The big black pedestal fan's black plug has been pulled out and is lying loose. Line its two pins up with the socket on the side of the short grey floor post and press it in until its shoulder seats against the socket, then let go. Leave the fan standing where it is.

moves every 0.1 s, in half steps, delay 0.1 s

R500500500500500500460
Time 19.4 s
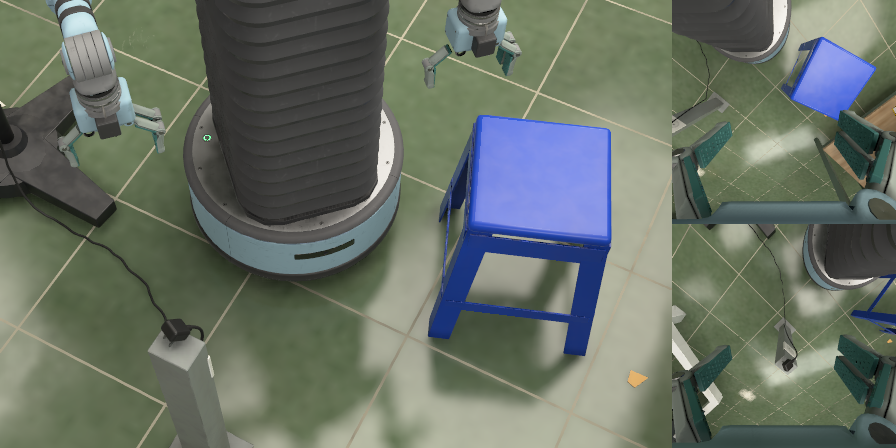C559 R413839482500600500595500531120e395788540 L553839523500600500595500531120e535798578

R504494493500508498460
R509482478499520496460
R514470460499534494460
R519460447500546492474
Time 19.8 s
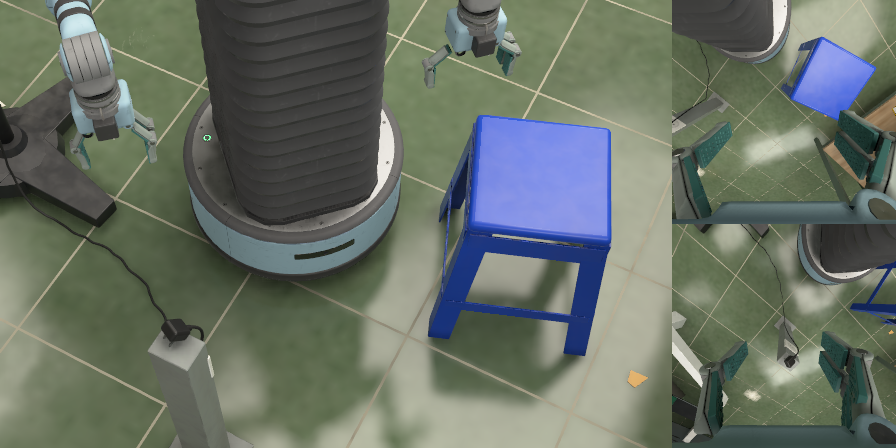C559 R414837479502600500598498521079e396788538 L553839523500600500595500531120e535798578

R523454438501554488500
R524452436503556486500
R524452434503556486500
R524452436503554486500
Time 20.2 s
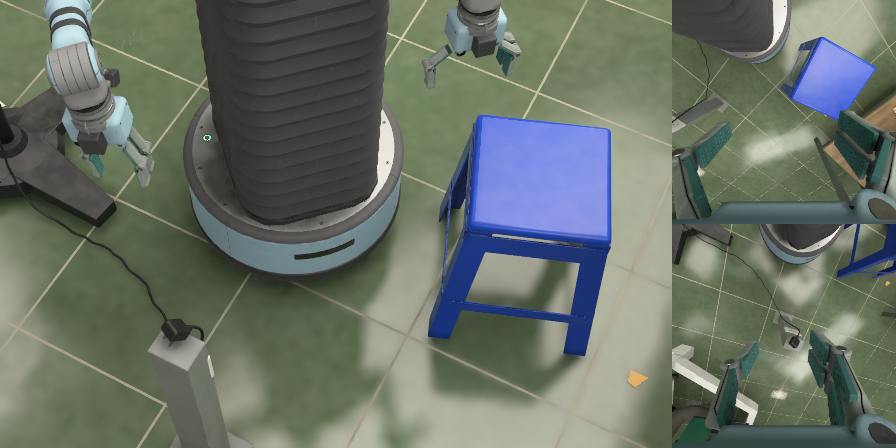C559 R418827466511599500598489482064e401783526 L553839523500600500595500531120e535798578

R524450434504554484500
R524448432506554483500
R524448432509552481500
R525448430509552480500
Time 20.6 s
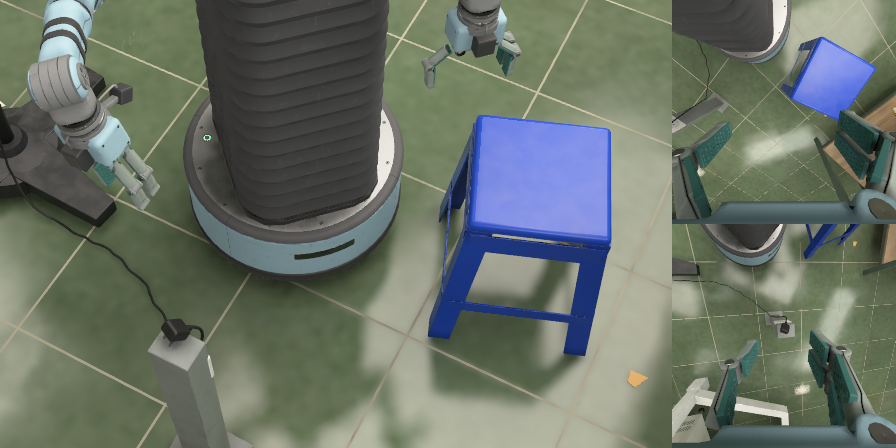C559 R423817452522597499581481445064e406774513 L553839523500600500595500531120e535798578

R524454436509546481500
R519460447508538485500
R513470462504526491500
R508482477501516496500
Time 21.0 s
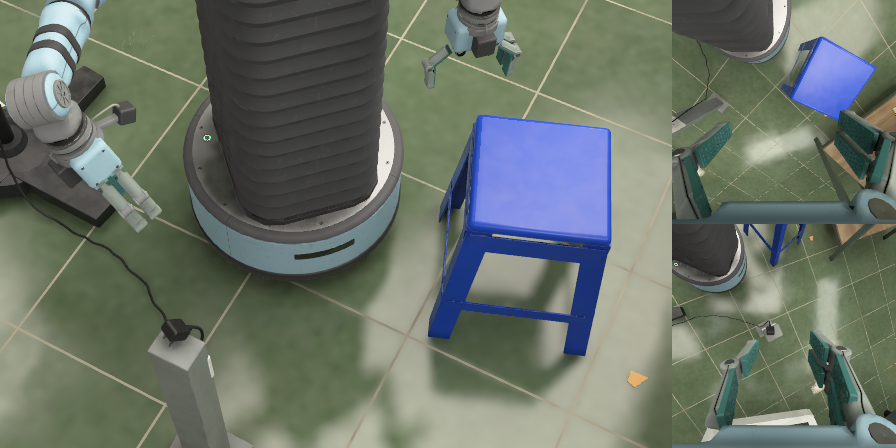C559 R428808440534594498558477422064e412760502 L553839523500600500595500531120e535798578

R502492490500508498500
hold
hold
hold
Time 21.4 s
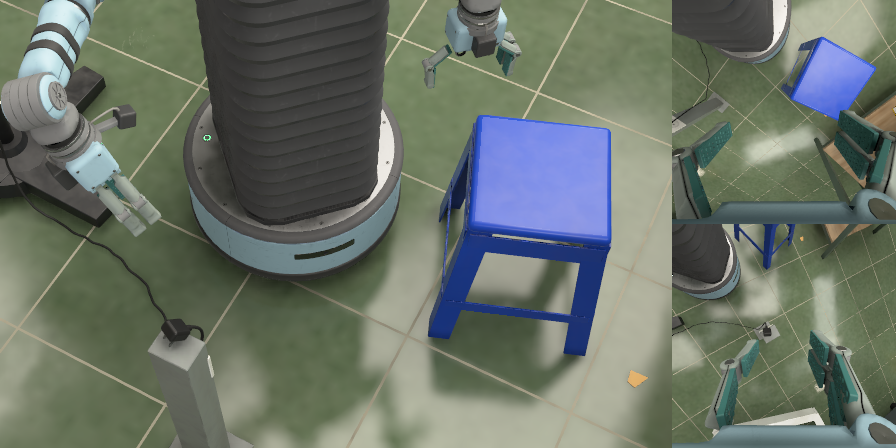C559 R428806438535593497554477419064e413756500 L553839523500600500595500531120e535798578

R500504500 L500502500
R500508500e500510500 L500508500e500508500
R500516500e500518500 L500516500e500518500
R500524500e500528500 L500524502e500528500
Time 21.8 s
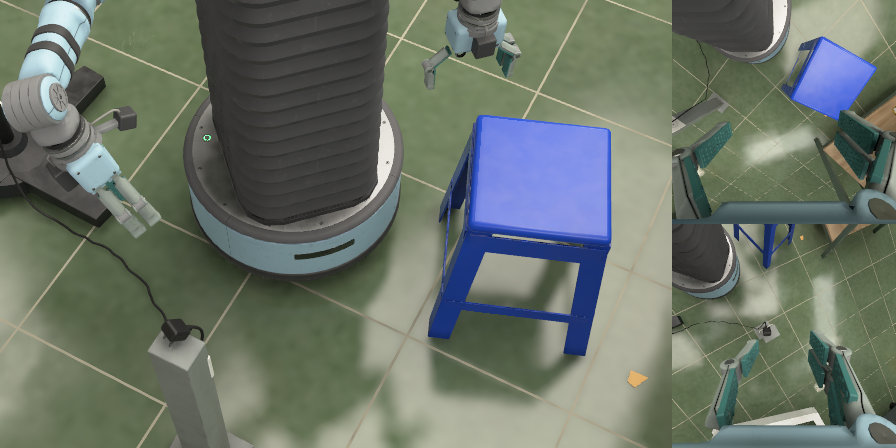C559 R428807438535594496554477419064e413757500 L553840523500600500595500531120e535798578

R500530500e500534500 L500530500e500532500
R500538500e500540500 L500538500e500538500
R500544500e500544500 L500544500e500542500
R500552500e502546500 L500552500e500546502
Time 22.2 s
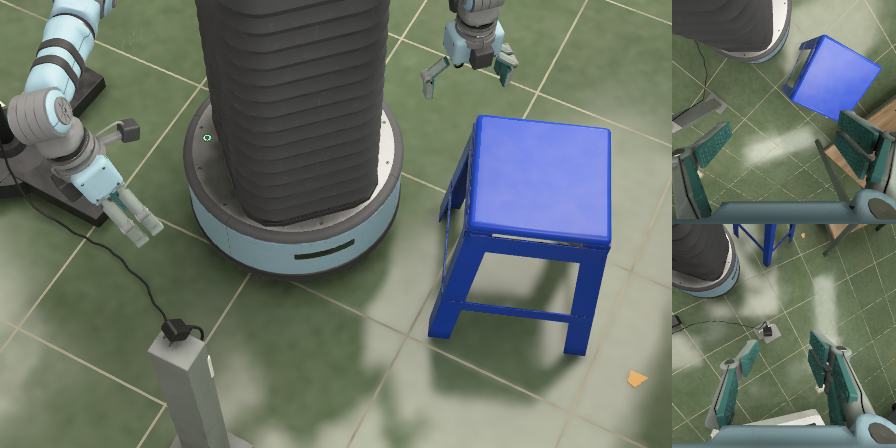C559 R428815438535594497554477419064e413763500 L553847523500600500595500531120e535805578

R500552500e502546500 L500552500e500546502
R500546500e500546500 L500546500e500544502
R500546500e500546500 L500546500e500544502
R500544500e500544500 L500544500e500544502
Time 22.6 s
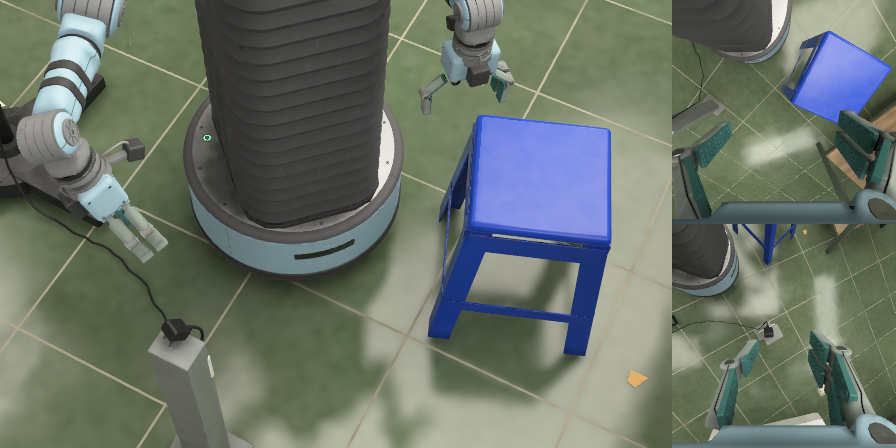C559 R428825438535594497554477419064e413773500 L553858523500600500595500531120e535814578

R500544500e500544500 L500544502e500544500
R500542500e500544500 L500542502e500544500
R500540500e500544500 L500540500e500542500
R500542500e500544500 L500542500e500542500
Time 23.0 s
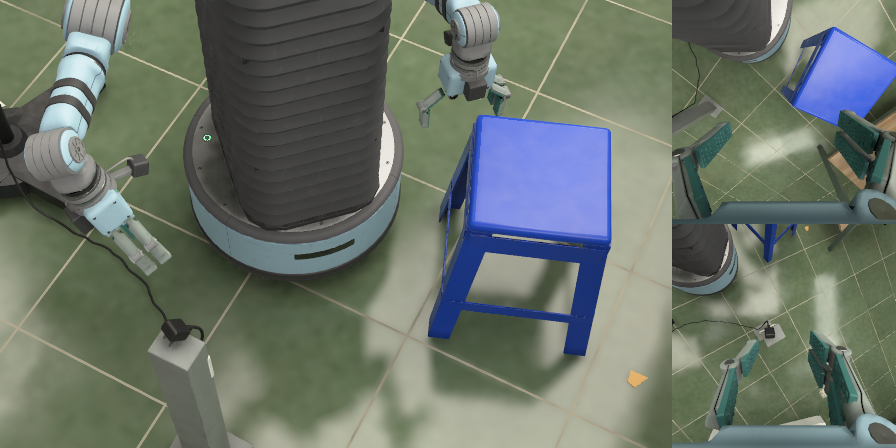C559 R428835438535594497554477419064e413782500 L553868523500600500595500531120e535824579

R500540500e500544500 L500542500e500542500
R500544500e500544500 L500544500e500544500
R500542500e500544500 L500542500e500544500
R500544500e500544500 L500544500e500544500
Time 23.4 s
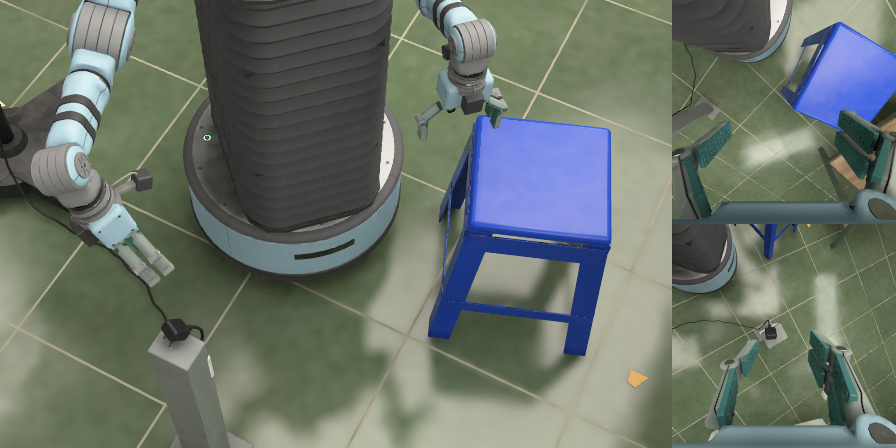C559 R428843438535594497554477419064e413791500 L553875523500600500595500531120e535833579

R500542500e500544500 L500542500e500544500
R500544500e500546500 L500544500e500544500
R500544500e500546500 L500546500e500544500
R500544500e500546500 L500544500e500544500
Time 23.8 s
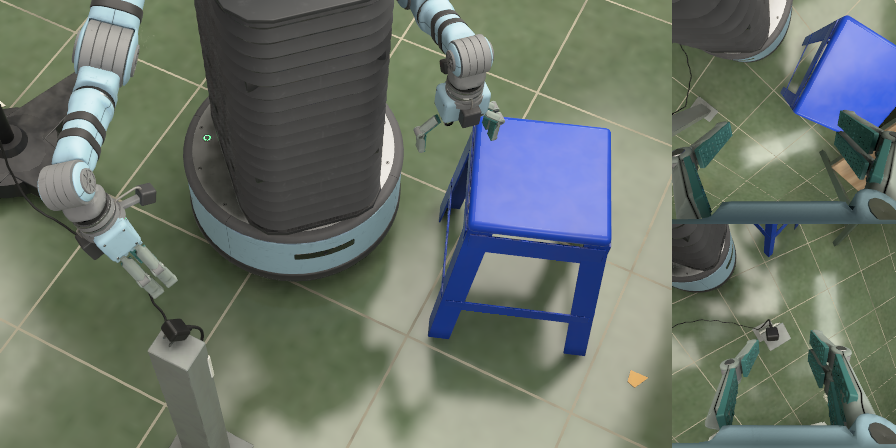C559 R428853438535594496554477419064e413800500 L553886523500600500595500531120e535842578

R500544500e500546500 L500544500e500544500
R500544500e500546500 L502544500e500544500
R500544500e500546500 L501544502e502544500
R500544500e500546500 L500544502e500546500
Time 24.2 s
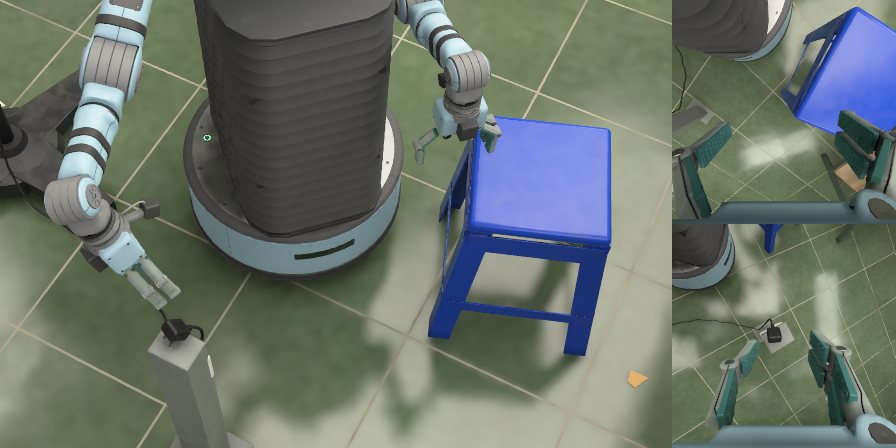C559 R428863438535594497554477419064e413810500 L553895523500600500595500531120e535851578

R500546500e500548500 L500546500e500546500
R500546500e500548502 L500546500e500544500
R500546500e500546502 L500546500e500544500
R500544500e500546500 L500546500e500546500
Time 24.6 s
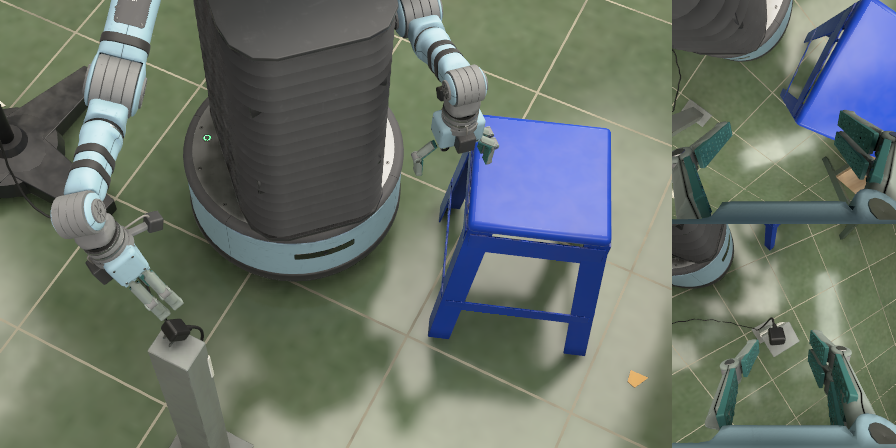C559 R428872438535594496554477419064e413819500 L553905523500600500595500531120e535861579

R500546500e500548500 L500546500e500546500
R500544500e500548502 L500544500e500546500
R500544500e500548502 L500544500e500546500
R500540500e500548500 L500540500e500546498
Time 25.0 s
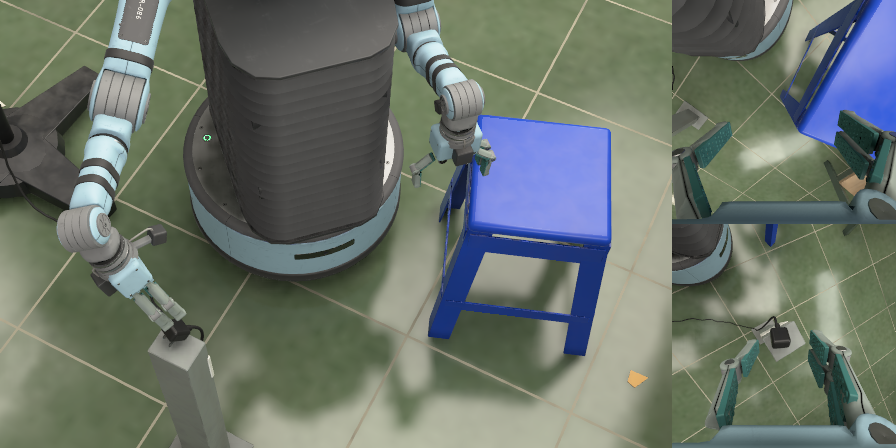C559 R428882438535594496554477419064e413829500 L553914523500600500595500531120e535871579

R500532500e498544500 L500532500e500542498
R500524500e500532500 L500524500e500530498
R500516502e500518500 L500516500e500516500
hold
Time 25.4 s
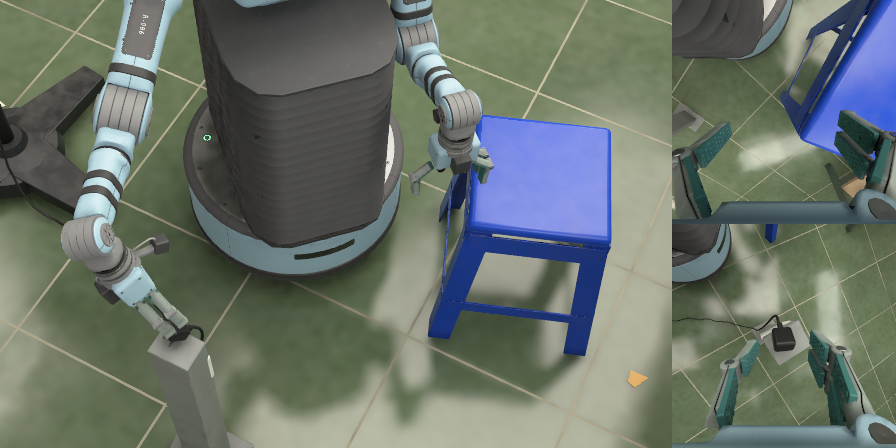C559 R428888438535594496554477419064e413838500 L553921523500600500595500531120e535880578

hold
hold
hold
R506510499
R511520498500500498500
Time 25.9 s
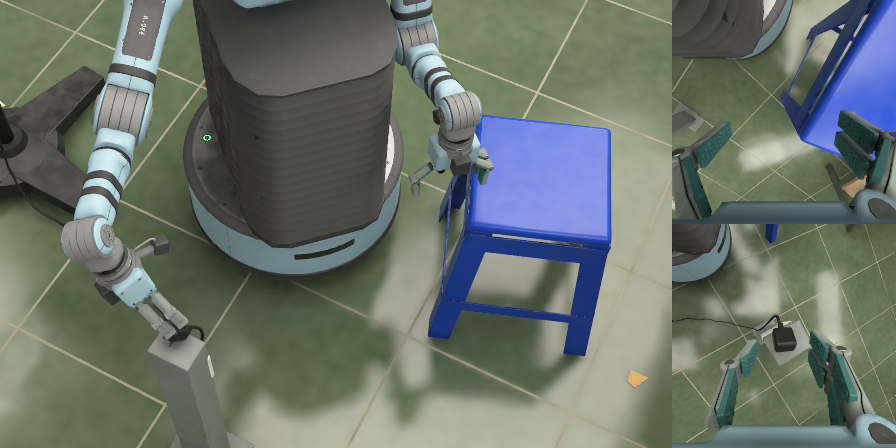C559 R428888438535594496554477419064e413838500 L553921523500600500595500531120e535880578

R515528497503500497500
R515534497503500497493
R513530497
R511524496
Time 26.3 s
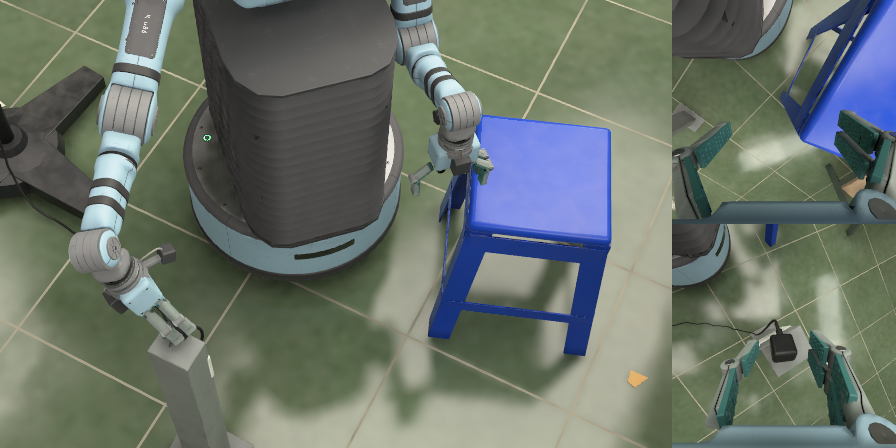C559 R431895438537593499553477418059e416836498 L553921523500600500595500531120e535880578

R507516497
R502508499
R500504498
hold
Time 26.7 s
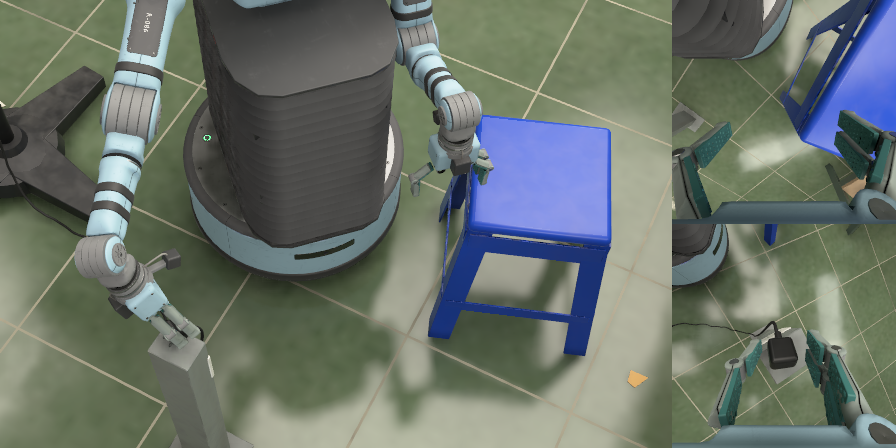C559 R432898437537593498553477419057e418834497 L553921523500600500595500531120e535880578

R500500500
R500500500500502500465
hold
hold
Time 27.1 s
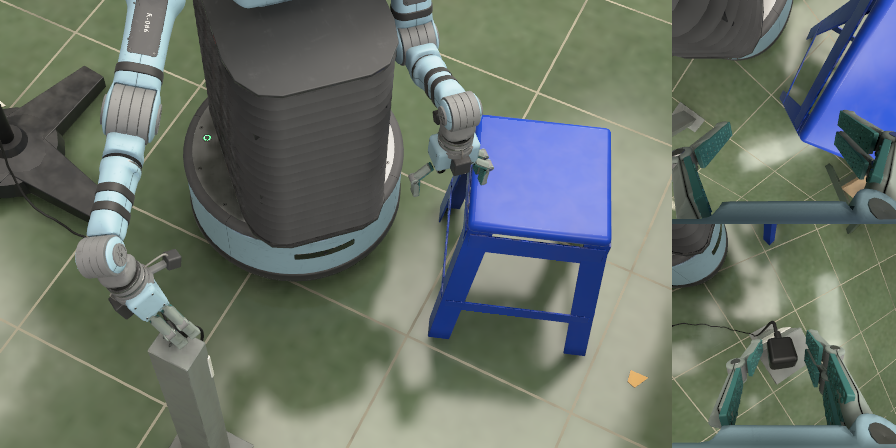C559 R433898437537593498553477418049e418834497 L553921523500600500595500531120e535880578

hold
hold
hold
hold
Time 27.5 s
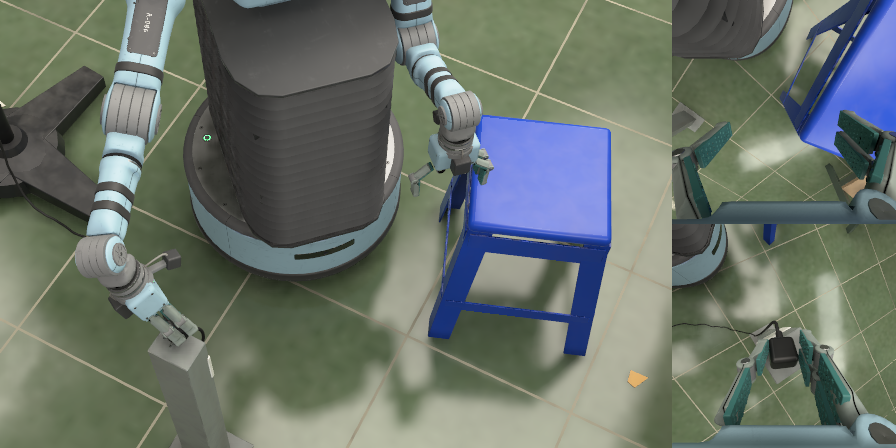C559 R432898437537593498553477418038e418834497 L553921523500600500595500531120e535880578

R509490504497498503500
R518480510494494507500
R534482522489488514500
R544488529483484519500
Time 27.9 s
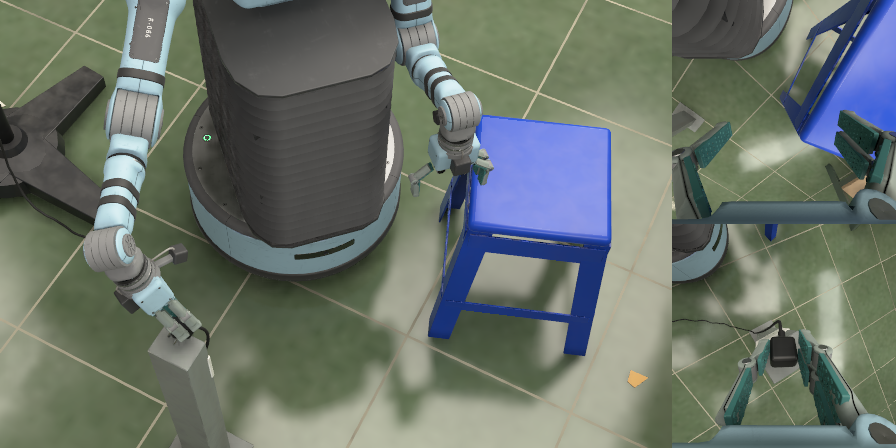C559 R435895438533594496556477420036e417841500 L553921523500600500595500531120e535880578

R547494534480482522500
R539500534478482522500
R529506532478480522500
R520510527479480520500
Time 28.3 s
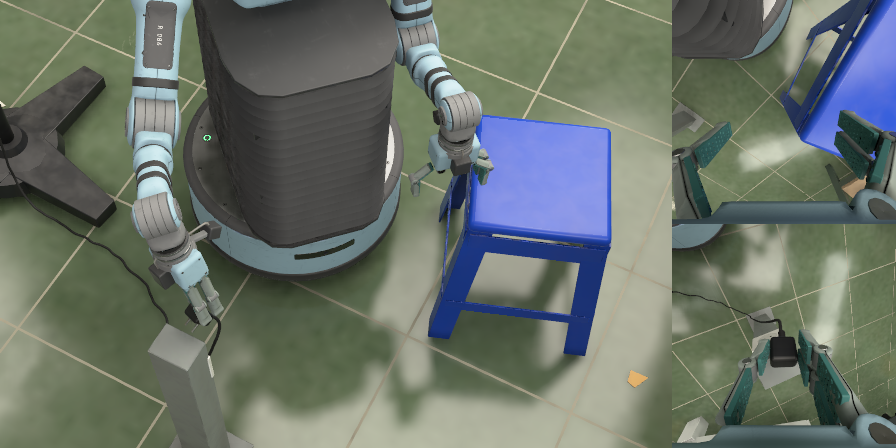C559 R443894445518597483569475432036e422856509 L553921523500600500595500531120e535880578

R509512523479482520500
R500516516476482521500
R497522514475482521500
R493528513473482518500
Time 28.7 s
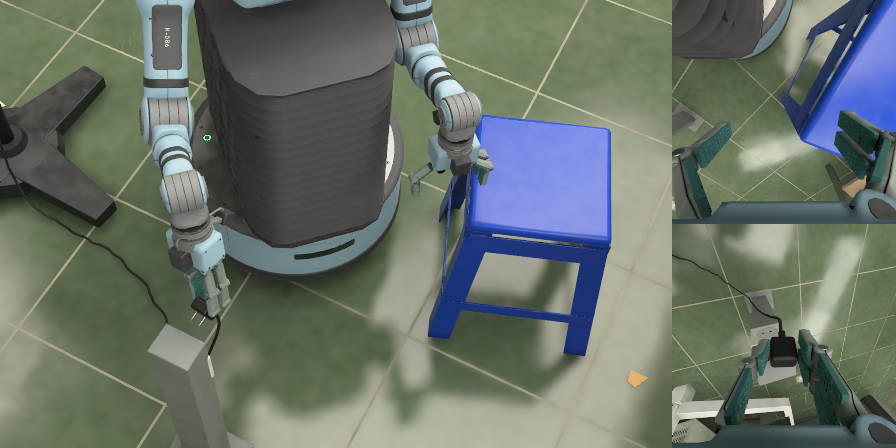C559 R445897449507595469581476446036e426866518 L553921523500600500595500531120e535880578

R491534512473482518500
R489540512473482516500
R491550510476484515500
R492560508479488511500
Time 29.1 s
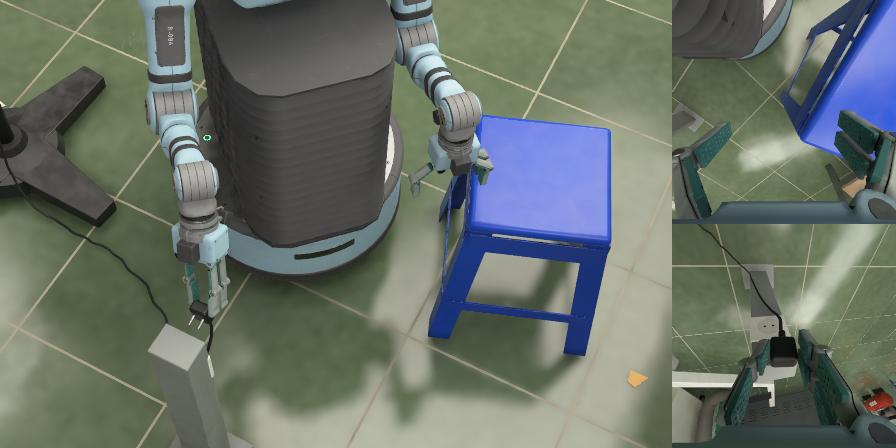C559 R443904452501588452590478461036e426874531 L553921523500600500595500531120e535880578

R495566505486492505500
R497570503
R500572500498500500500
R499568498
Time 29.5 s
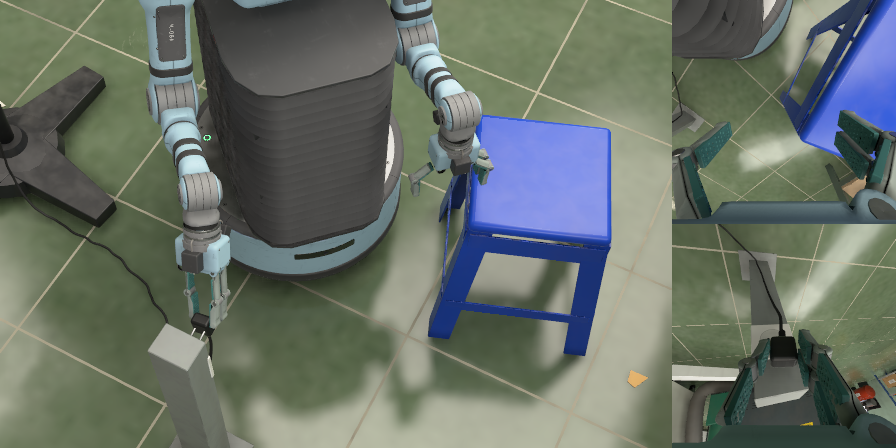C559 R442919452500584446592479468036e425878540 L553921523500600500595500531120e535880578

R499558498
R497546497
R499526498
R499514498
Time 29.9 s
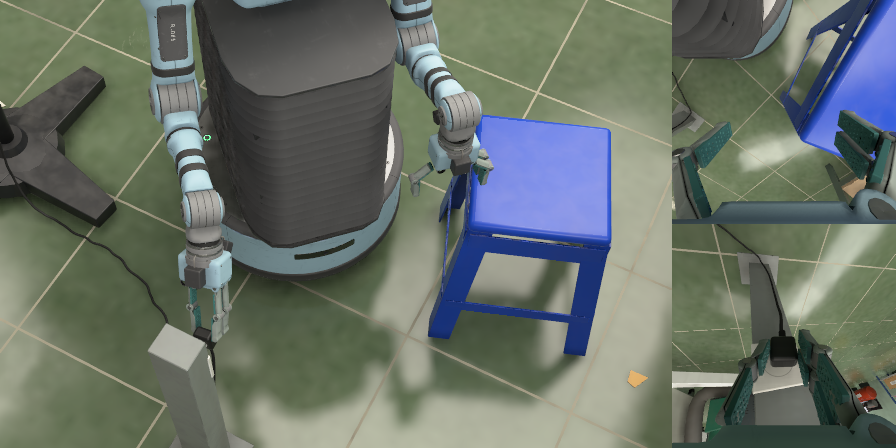C559 R442930451500584446592479467036e426879541 L553921523500600500595500531120e535880578

hold
hold
hold
R500500500501504506500
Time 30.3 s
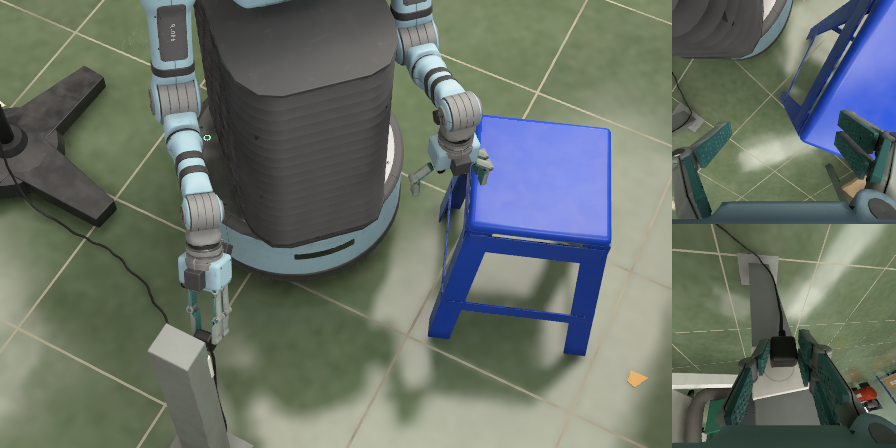C559 R442931451500584446592479467036e426879540 L553921523500600500595500531120e535880578

R500500500503508515500
R502498500503512521500
R501498502504512519500
R502496500503508515500
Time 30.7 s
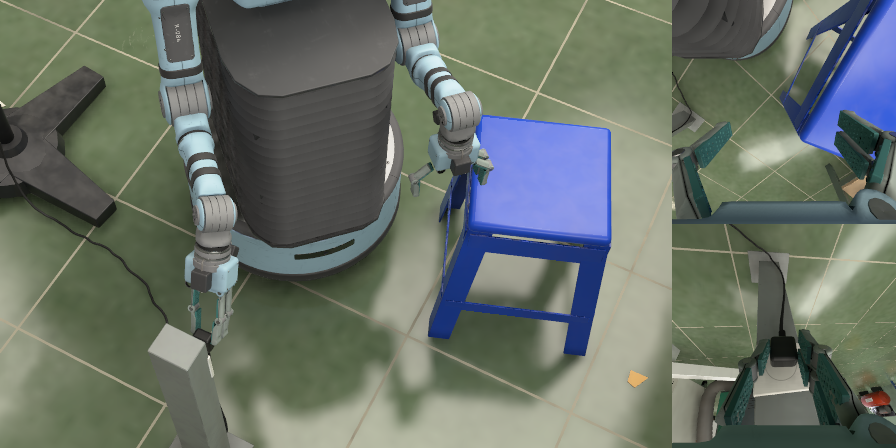C559 R442931451488584448592489462036e431878539 L553921523500600500595500531120e535880578

R500498500
R499498496
R497498493
R496498493
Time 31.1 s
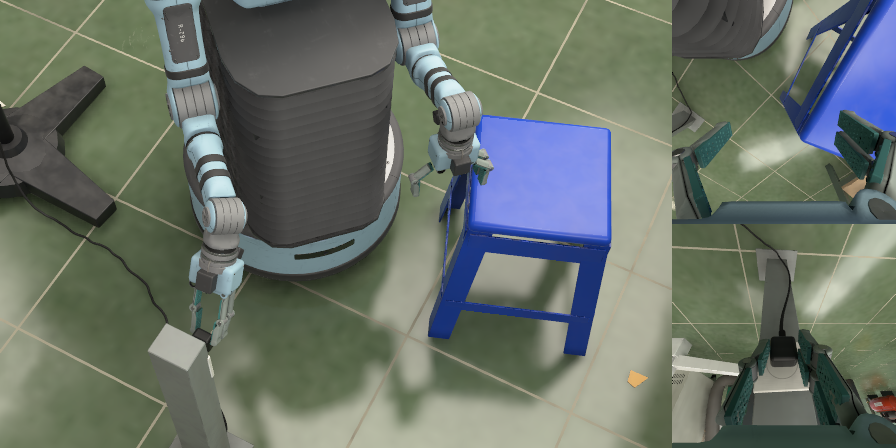C559 R442931451483584449591494459036e434877538 L553921523500600500595500531120e535880578

R496500493
R496500491
R494500490
R496500493
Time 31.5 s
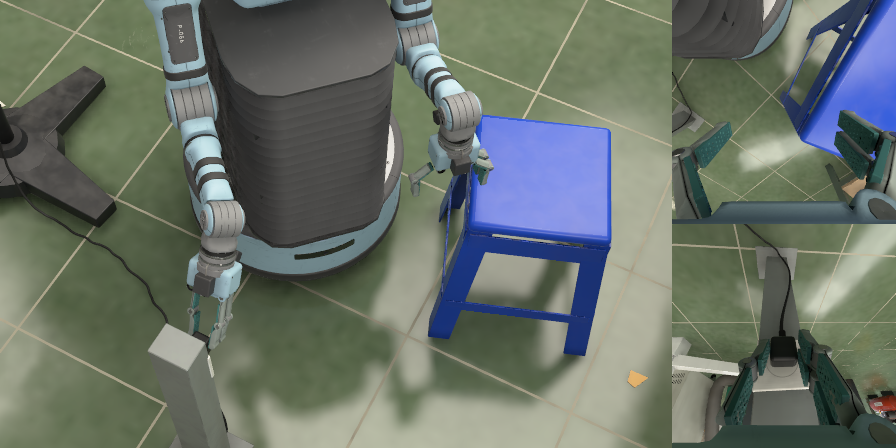C559 R441931449483584449591494459036e434877536 L553921523500600500595500531120e535880578

R497500495
hold
hold
R496500493499502504500
R495498488501504506500
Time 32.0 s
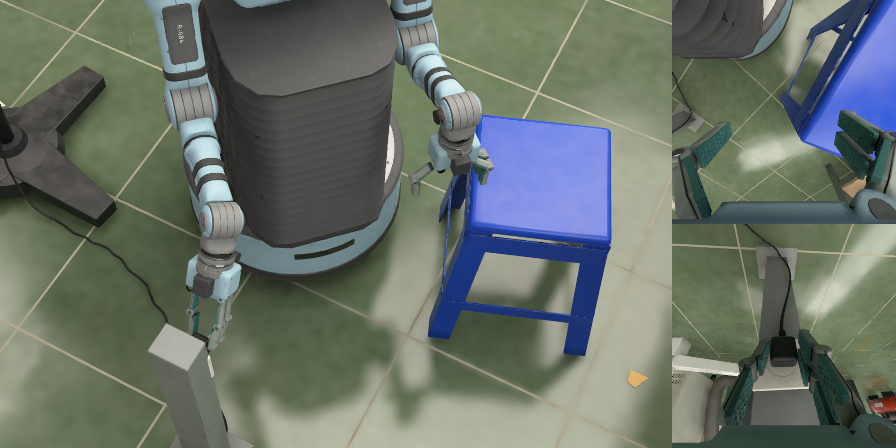C559 R441931449483585449591494459036e433876535 L553921523500600500595500531120e535880578

R494500484501504504500
R490500481
R492502484
R490502483
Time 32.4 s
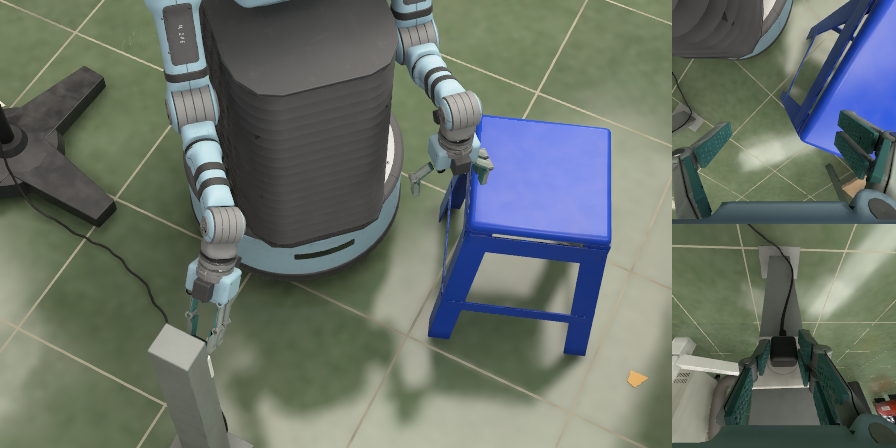C559 R440931447480585451590496457035e434875532 L553921523500600500595500531120e535880578

R490502481
R489504479
R489504477
R490504481
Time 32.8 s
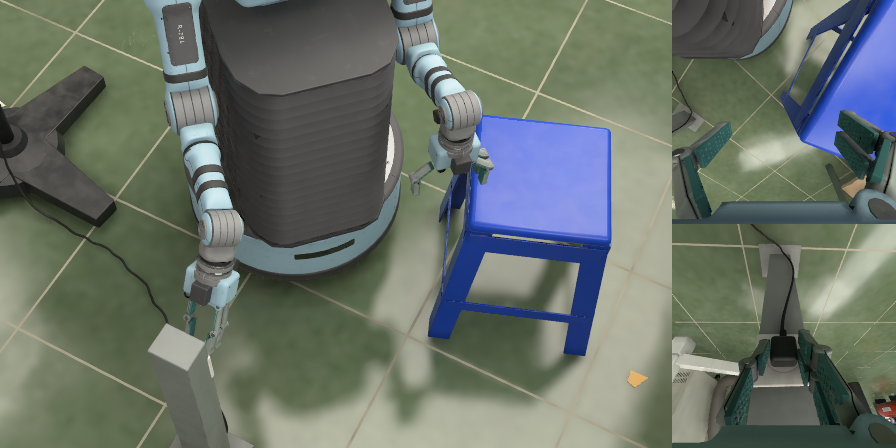C559 R439931446480585452590497457035e434874530 L553921523500600500595500531120e535880578

hold
R492504484
R495504488
R499504496
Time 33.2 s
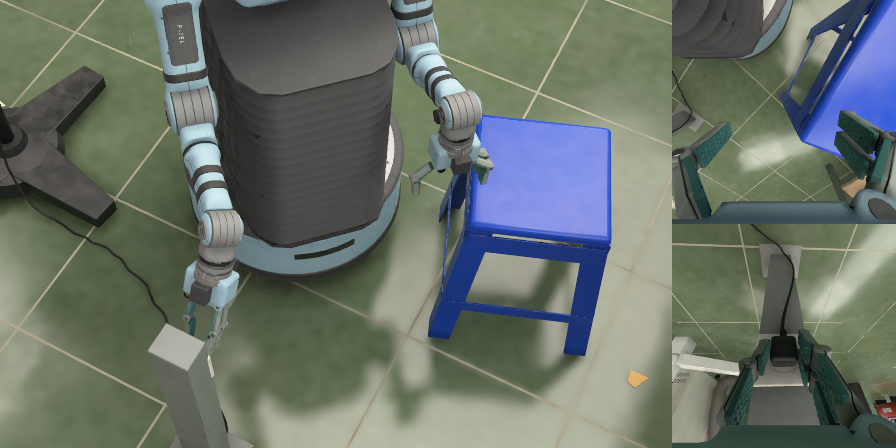C559 R439931445480585452590497457035e434873530 L553921523500600500595500531120e535880578

R500502502
R503502505
R503502507
hold
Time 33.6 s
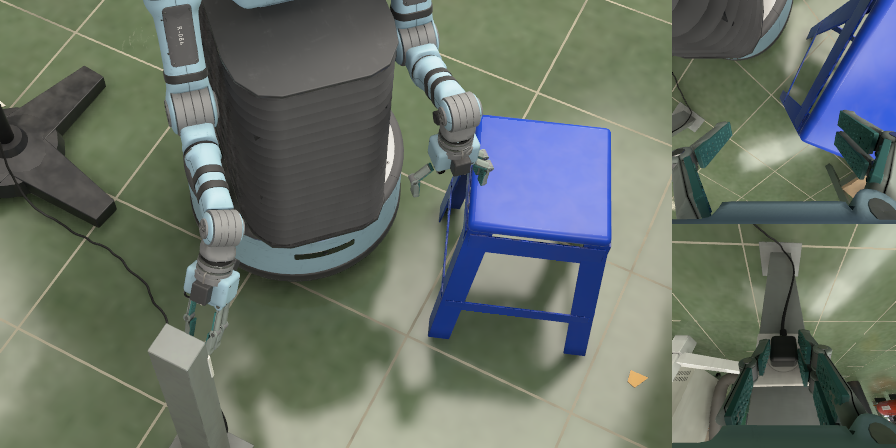C559 R439931446479584451590497457035e434874531 L553921523500600500595500531120e535880578

hold
R500498500500500500500 L500500500
hold
hold
hold
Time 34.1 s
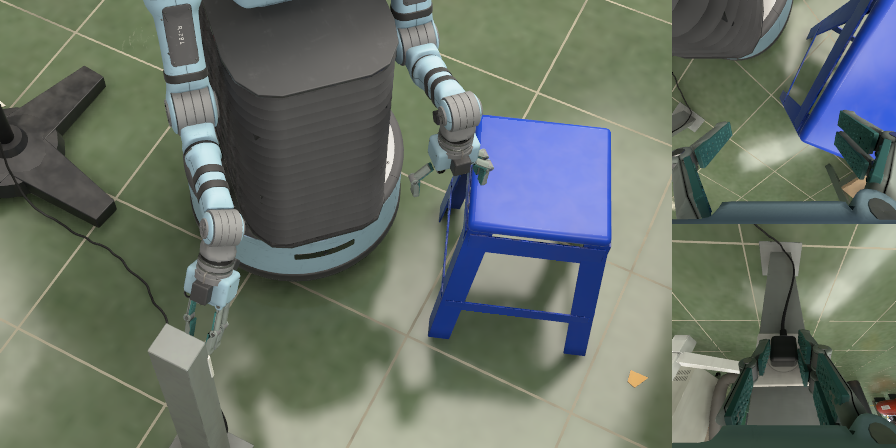C559 R439931446479585451590497457035e434874531 L553921523500600500595500531120e535880578

R500500502498500500529 L500500500
hold
hold
hold
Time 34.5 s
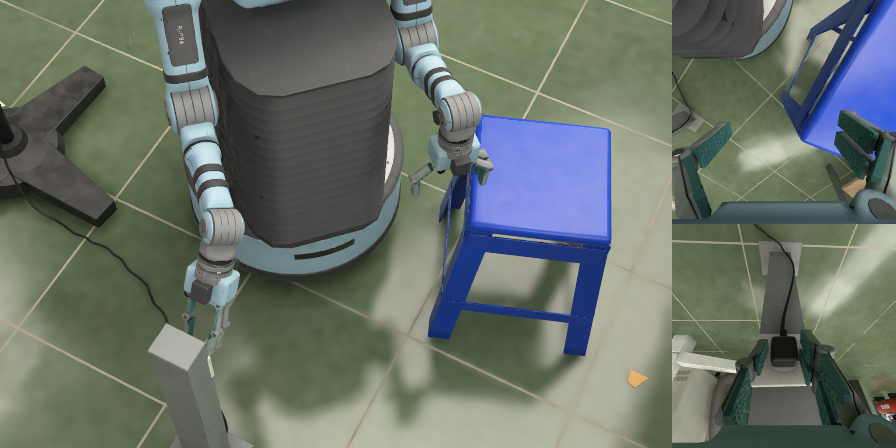C559 R439931446479584450590497457048e434874532 L553921523500600500595500531120e535880578

R502498500
R503482505502500500500
R506458510
R505432512
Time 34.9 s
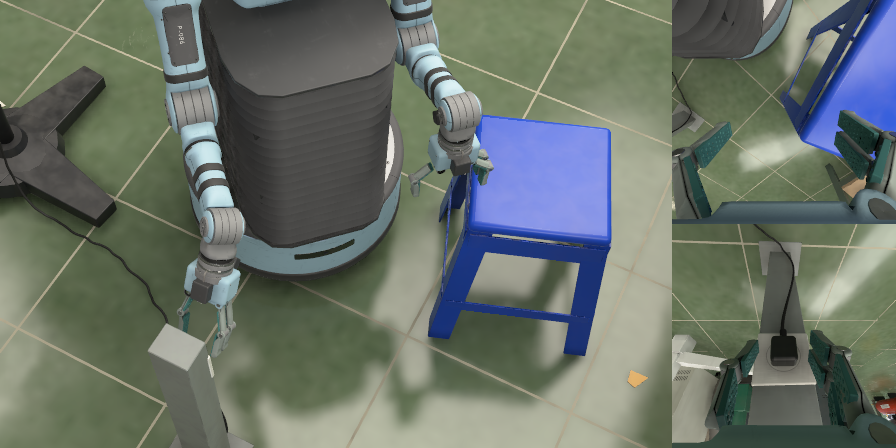C559 R439929446479584450590497457064e434875532 L553921523500600500595500531120e535880578

R505412512
R506414510
R506426508
R503454505
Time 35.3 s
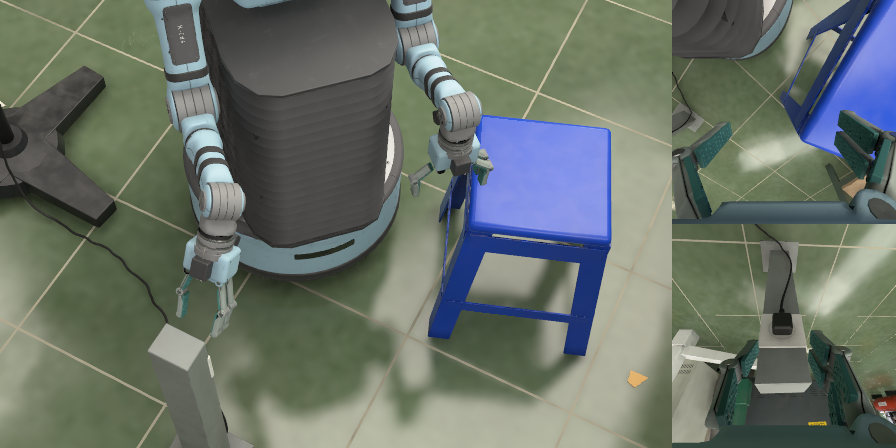C559 R441913449480584450590496458064e435875534 L553921523500600500595500531120e535880578

R501476502
R500488500
hold
hold
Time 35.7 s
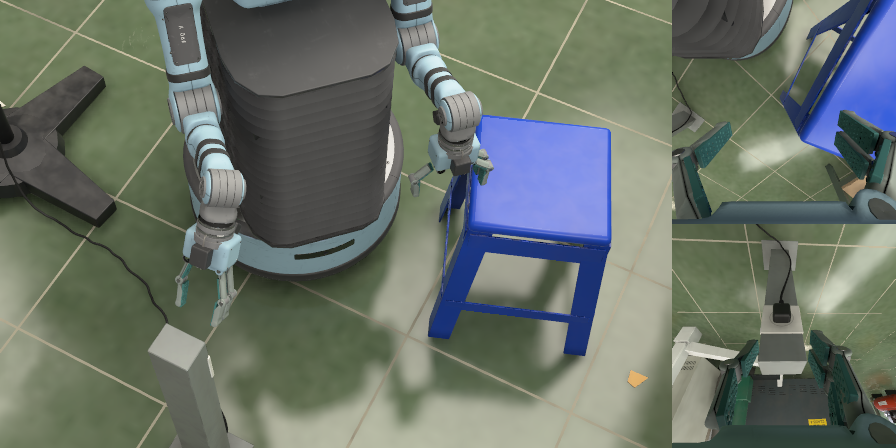C559 R441906450480584451590497457064e436875533 L553921523500600500595500531120e535880578

hold
hold
hold
hold
